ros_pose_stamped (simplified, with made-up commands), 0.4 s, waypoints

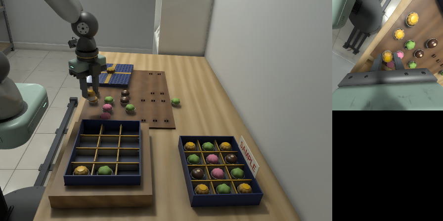R 338 7 93, 0 1 -100, 70 71 1, 32. Base. Camera 491 -796 528, 12 84 -52, 99 -8 8
pose: {position: {x: 0.3384, y: 0.0073, z: 0.0932}, orientation: {x: 0.380, y: 0.925, z: 0.003, w: 0.000}}
gripper: {position: 0.0320}
base: {forward: 0.0000, left: 0.0000, turn_left: 0.000}

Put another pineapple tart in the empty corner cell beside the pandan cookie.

pose: {position: {x: 0.3716, y: -0.0713, z: 0.1156}, orientation: {x: 0.380, y: 0.925, z: 0.004, w: 0.000}}
gripper: {position: 0.0288}
base: {forward: 0.0000, left: 0.0001, turn_left: 0.000}
